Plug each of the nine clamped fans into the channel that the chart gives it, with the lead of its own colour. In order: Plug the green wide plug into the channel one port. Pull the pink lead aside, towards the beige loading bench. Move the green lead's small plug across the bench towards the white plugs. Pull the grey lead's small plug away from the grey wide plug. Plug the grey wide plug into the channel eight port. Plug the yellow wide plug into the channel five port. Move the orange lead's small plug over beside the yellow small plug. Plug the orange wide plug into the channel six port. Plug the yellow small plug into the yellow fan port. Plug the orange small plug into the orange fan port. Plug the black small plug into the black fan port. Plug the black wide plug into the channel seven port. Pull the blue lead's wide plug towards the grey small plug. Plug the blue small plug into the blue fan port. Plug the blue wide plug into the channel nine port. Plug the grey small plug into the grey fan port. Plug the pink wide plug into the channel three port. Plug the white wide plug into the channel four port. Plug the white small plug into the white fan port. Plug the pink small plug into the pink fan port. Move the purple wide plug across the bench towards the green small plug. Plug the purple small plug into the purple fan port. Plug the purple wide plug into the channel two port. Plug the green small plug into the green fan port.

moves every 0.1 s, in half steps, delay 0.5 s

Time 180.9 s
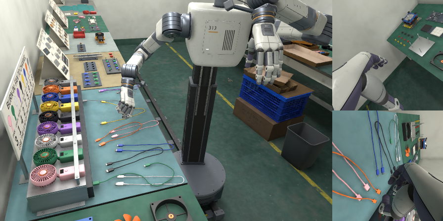C533 R456671501447581477554511416014t517526607i517568608m506543574r490540566l479539560e481627611 L573574421500600500496500600096t515512623i521394624m504394625r487393622l472396602e644554476

R473484541494512504500e540492518
R479488532496510505500e532494512
R488490523498506504500e523494508
R492494514499504502500e513496506
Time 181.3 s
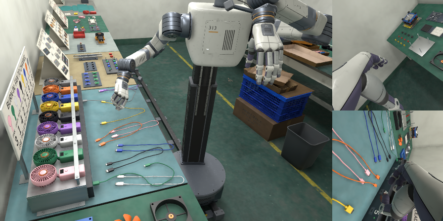C533 R447666512444580476543503410014t517526607i517568608m506543574r490540566l479539560e494625618 L573574421500600500496500600096t515512623i521394624m504394625r487393622l472396602e644554476

Re505498502
hold
hold
hold
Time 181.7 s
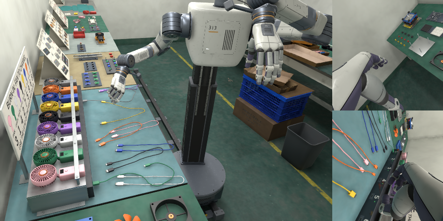C533 R442663520441577478536500407014t517526607i517568608m506543574r490540566l479539560e502623622 L573574421500600500496500600096t515512623i521394624m504394625r487393622l472396602e645554476

R496520498
R490544498
R485570495
R483580495e497526481
R485574494e495526481
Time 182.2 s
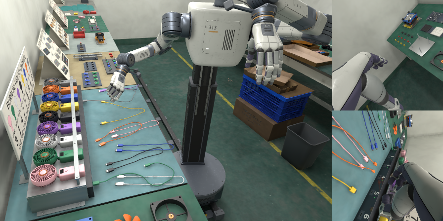C533 R441662522440577478534500406014t517526607i517568608m506543574r490540566l479539560e504622622 L573574421500600500496500600096t515512623i521394624m504394625r487393622l472396602e645554476

R488558497e496520485
R493534497
hold
hold
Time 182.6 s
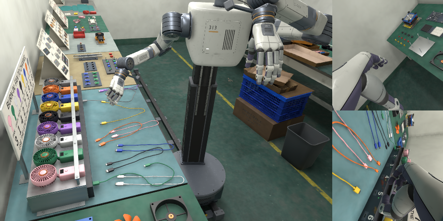C533 R439669522440577478534500406014t517526607i517568608m506543574r490540566l479539560e503624621 L573574421500600500496500600096t515512623i521394624m504394625r487393622l472396602e645554476

hold
R492522499501496498500
R485548495502494496500
R479570493502492494500
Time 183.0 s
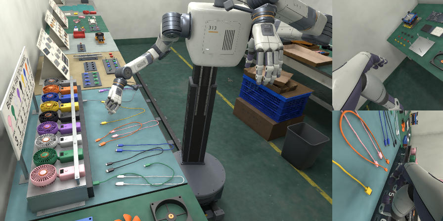C533 R437681521440577478534500406014t517526607i517568608m506543574r490540566l479539560e502628618 L573574421500600500496500600096t515512623i521394624m504394625r487393622l472396602e644554476

R478572490500492496500
R482564492e468512479
R487550494501498498500e485516480
R495528498
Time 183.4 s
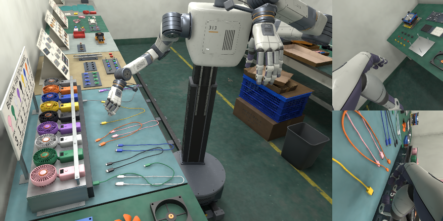C533 R436684520441577478536500407014t517526607i517568608m506543574r490540566l479539560e501628618 L573574421500600500496500600096t515512623i521394624m504394625r487393622l472396602e644554476

R498510499
Rt501500500
hold
Rt502499500
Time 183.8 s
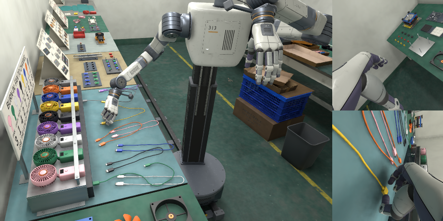C533 R432697519443579475539500408014t517526607i517568608m506543574r490540566l479539560e493629614 L573574421500600500496500600096t515512623i521394624m504394625r487393622l472396602e644554476

Rt501505500i500496501
hold
Rt501504500
Rt501502500i501496500
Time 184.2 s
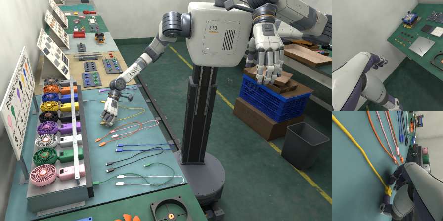C533 R432698518444579475540500408013t516527606i517567607m506543574r490540566l479539560e492630613 L573574421500600500496500600096t515512623i521394624m504394625r487393622l472396602e644554476

Ri501496500
Rt500498501
Rt500497501i500495501
hold
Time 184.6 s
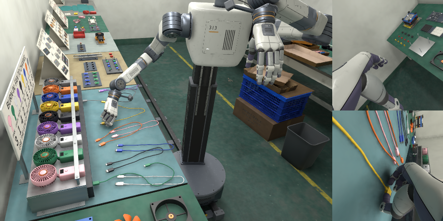C533 R432698518444579475540499408009t517530606i517566607m506543574r490540566l479539560e492630613 L573574421500600500496500600096t515512623i521394624m504394625r487393622l472396602e645554476

hold
Ri501495500
hold
Ri501494500
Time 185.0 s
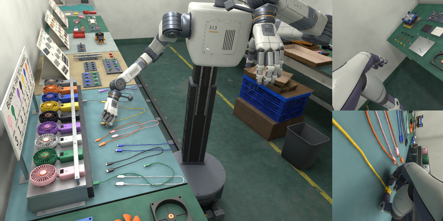C533 R432698518444579475540499408008t517530606i518565607m506543574r490540566l479539560e492631613 L573574421500600500496500600096t515512623i521394624m504394625r487393622l472396602e645554476

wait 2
Ri501494500
Rt501506498i501494497m500500499r500500499l500500499
Rt501512495i502489494m500500497r500500497l501500497
Rt502516492i503485491m500500497
Rt502513494i503486493m500500497r500500497l501500497
Rm500500497r500500497l501500497
R498504506m500500497r500500497
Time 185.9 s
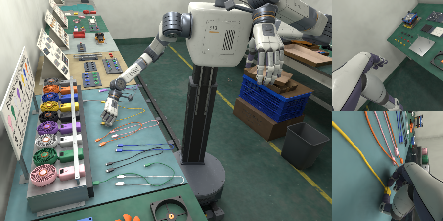C533 R432698517444579475540499408009t517528607i518562608m506543574r490540566l479539560e492631613 L573574421500600500496500600096t515512623i521394624m504394625r487393622l472396602e644554476

R498494506m500500497r500500497l500500498
R498478504m500500497r500501497l500500498
R499462502
R502462501t500509495i502490494m500500497r500501498l500501498
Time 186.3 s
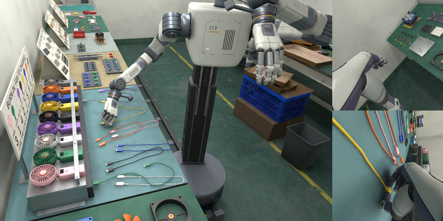C533 R432698518444579475539499408004t517533605i518560607m506543570r490540562l479539556e492631613 L573574421500600500496500600096t515512623i521394624m504394625r487393622l472396602e644554476

R502476501t499504497i501494497m500500497r499501498
Rm500501498
Rm500501499r500501499l500501499
Rm500502499r500502499
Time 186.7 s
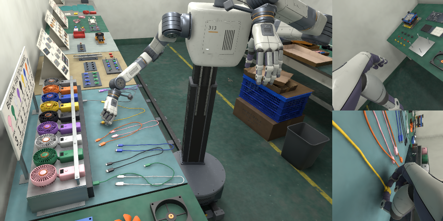C533 R432696519444579476539500408003t519533606i518560608m506543567r490540559l479539554e492630613 L573574421500600500496500600096t515512623i521394624m504394625r487393622l472396602e644554476

hold
hold
R493494475498502499500t500506497i502491496l500501500
R484492447497506497500t500507496i502491495
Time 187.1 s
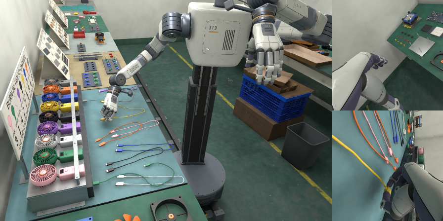C533 R432691519444579476539500408004t518533606i518560608m506544563r490541557l479540552e492628615 L573574421500600500496500600096t515512623i521394624m504394625r487393622l472396602e644554476

R467496425495508496500t500509496i502489495
R452506425498508495500
R449516443e462534442
R455520467498502499500t501510495i502488494e470520459
R476516490t501512494i502486492e485508480
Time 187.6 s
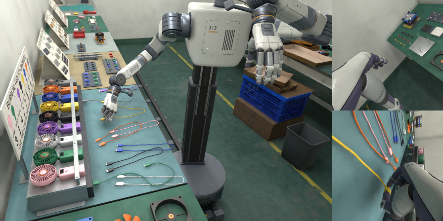C533 R432691518444579476539500408004t518533606i518560608m506545563r490543556l478541551e492629614 L573573421500600500496500600096t515512623i521394624m504394625r487393622l472396602e644554476

R490506498t501509496i501489494
R500500500
hold
Rt501509495i500490494
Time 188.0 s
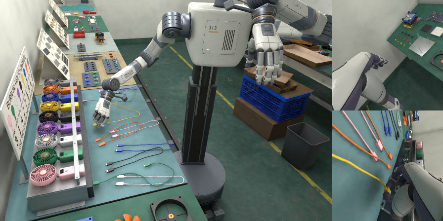C533 R424692504445580477535497406004t518533606i519559608m506545563r490543556l478542551e484636603 L573574420500600500496500600096t515512623i521394624m504394625r487393622l472396602e644554476

hold
R498500499497504501500
R495498498492510503500
R493498497489510504500
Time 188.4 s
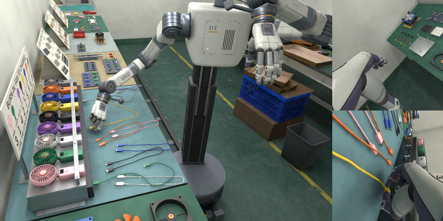C533 R421694503445580476535496406004t518533606i520559608m506545563r490543556l478542551e482637601 L573573421500600500496500600096t515512623i521394624m504394625r487393622l472396602e644554476

R495498498
R496500498
hold
hold
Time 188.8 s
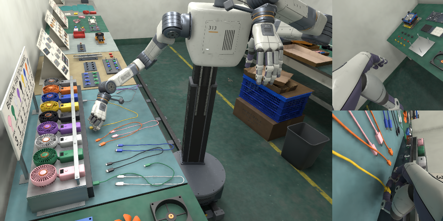C533 R420694503444580476533495406004t518533606i519559608m506545563r490543556l478542551e484638600 L573574421500600500496500600096t515512623i521394624m504394625r487393622l472396602e644554476

hold
R500500500503500499500
R498500499505500498500
R496500498
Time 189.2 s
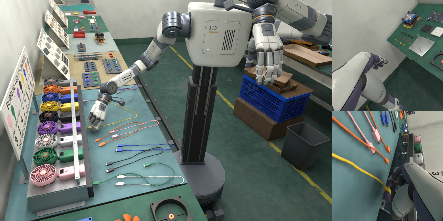C533 R419693502442578475530492405004t518533606i519559608m506545563r490543556l478542551e485639600 L573574421500600500496500600096t515512623i521394624m504394625r487393622l472396602e644554476

R496500498503498499500
R496502500
hold
R496500498
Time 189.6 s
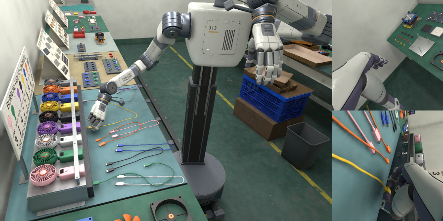C533 R419694502442578476530493405004t518533606i519559608m506545563r490543556l478542551e485639600 L573574421500600500496500600096t515512623i521394624m504394625r487393622l472396602e644554476

hold
R496500498
R496502500
hold
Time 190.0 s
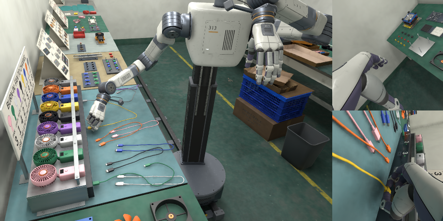C533 R419694502443579477531494405004t518533606i519559608m506545563r490543556l478542551e484639599 L573574421500600500496500600096t515512623i521394624m504394625r487393622l472396602e644554476

R494500499t501511494i502487492
Rt501513493i502486491
R494500499t501515492i502484490
Rt502517490i502482488
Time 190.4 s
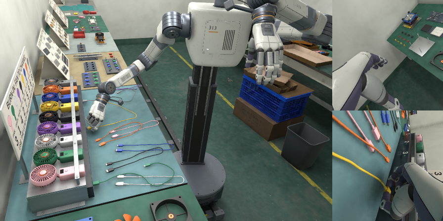C533 R418694502443579477531494405004t518533606i519559608m506545563r490543556l478542551e483639599 L573574421500600500496500600096t515512623i521394624m504394625r487393622l472396602e644554476

Rt502519489i502481487
Rt503520488i504480486
Ri504480486
hold
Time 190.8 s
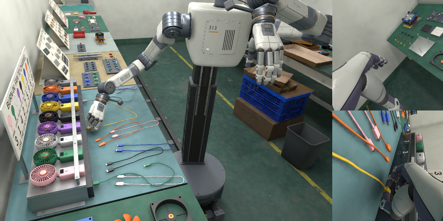C533 R418694502443579477531494405004t518533606i521559608m506545563r490543556l478542551e483638599 L573574421500600500496500600096t515512623i521394624m504394625r487393622l472396602e644554476

hold
R489500500500502500500
R486502498500500500500
R485502500500494500500
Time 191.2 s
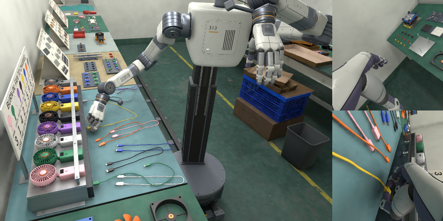C533 R418694501443579477531494405004t519533607i518559608m506545563r490543556l478542551e483638599 L573574420500600500496500600096t515512623i521394624m504394625r487393622l472396602e644554476

R483502504500488500500
R482502501500496500500
R482502496499510502500
R485502494499520502500
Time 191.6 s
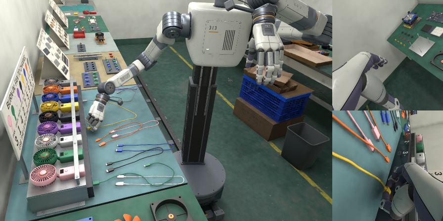C533 R418694501443579477531494405004t520533607i519559608m506545563r490543556l478542551e482638599 L574574421500600500496500600096t515512623i521394624m504394625r487393622l472396602e644554476

R486502492499520502500e521522483
R485502495500506500500t498520488
R482500501500492500500
R479500504500482500500
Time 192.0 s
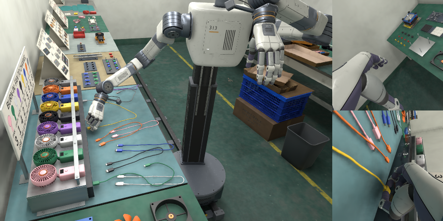C533 R417694501444579476534495406004t521533606i519559608m506545563r490543556l478542551e480637599 L574574421500600500496500600096t515512623i521394624m504394625r487393622l472396602e644554476

R477500503499484502500
R478502499499496502500e471480502
R482502496499510502500e493498497
R484502497500512500500e501504494
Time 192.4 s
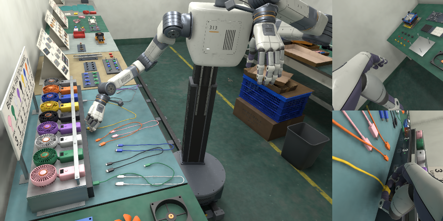C533 R417694501443579479528495404004t522533606i519559608m506545563r490543556l478542551e482639598 L574573421500600500496500600096t515512623i521394624m504394625r487393622l472396602e644554476

Re501504494
hold
hold
hold
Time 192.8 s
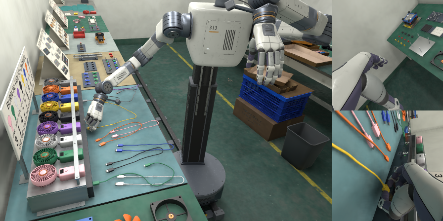C533 R416694501444579475535495406004t521533606i519559608m506545563r490543556l478542551e476633600 L574574421500600500496500600096t515512623i521394624m504394625r487393622l472396602e645554476

hold
hold
R492500499t500520488i504480487
R495498498
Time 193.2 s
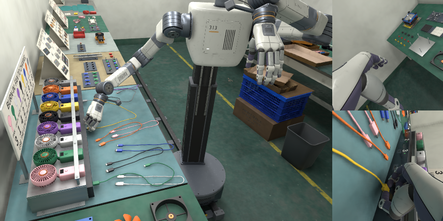C533 R416694501443579477531495405004t521533606i519559608m506545563r490543556l478542551e476634599 L574574421500600500496500600096t515512623i521394624m504394625r487393622l472396602e645554476

R496498498
R498498499
hold
R499498502t500516491i503484490
Rt500506497i501494497
Rt500499500i500501500
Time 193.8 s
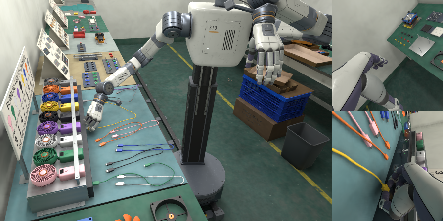C533 R416694501443579478531495405004t521533606i519559608m506545563r490543556l478542551e477634599 L573574421500600500496500600096t515512623i521394624m504394625r487393622l472396602e644554476

Rt500496501i499503500
R498500499t500494501i499505500
Rt499497500i499505500m500499502r500499502l500499501
Rt498499499m500498506r500498504l501498503
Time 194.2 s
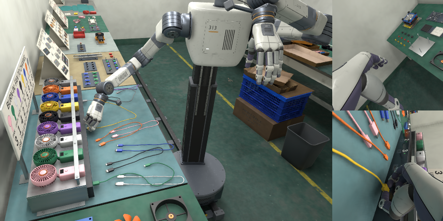C533 R416693501443579478531495405004t521533607i519559608m506545563r490543556l478542551e477634600 L573574421500600500496500600096t515512623i521394624m504394625r487393622l472396602e644554476

Rt498501499m500498507r500497505l501498506
Rm500499507r500499506
Rm500500504l500499504
Rt499500500r500500502
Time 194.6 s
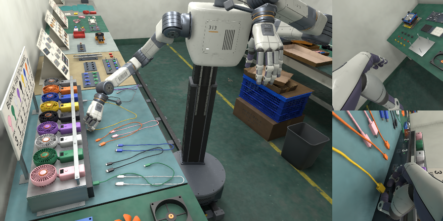C533 R416693501443579477531495405011t521528607i518563608m506545563r490543556l478542551e477634600 L573574421500600500496500600096t515512623i521394624m504394625r487393622l472396602e644554476

Rr500500501
hold
hold
R515510506505492502500t500499500i500501500m500500501r500500501
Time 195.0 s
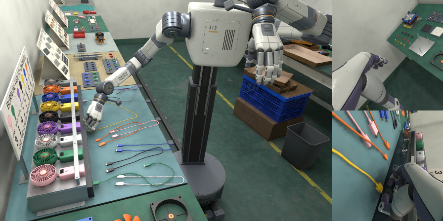C533 R416693501443579477531495405010t519529606i517565608m506543571r490540563l479540557e477634600 L573574421500600500496500600096t515512623i521394624m504394625r487393622l472396602e645554476

R526518509509484504500m500500502r500500502l501500501
R523528508509486504500
R510530502t499499500
R502522501
hold
Ri500501500
